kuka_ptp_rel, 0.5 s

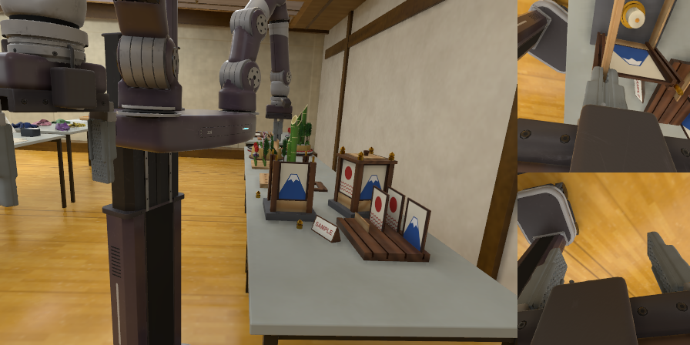R joints 60 28 -1 119 0 34 -60, 238 -499 349, 0 0 -100, 0 -100 0, 94. L joints 80 12 17 139 1 12 39, 101 417 311, 0 1 -100, 87 49 1, 4. Torso joints 869. Base. Camera 570 -701 443, -42 88 -22, 89 44 5

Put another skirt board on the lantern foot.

L: PTP_REL {A1 1.99, A2 1.60, A3 -0.14, A4 -1.99, A5 0.07, A6 0.53, A7 -2.06}
L: GRIP(0.0)
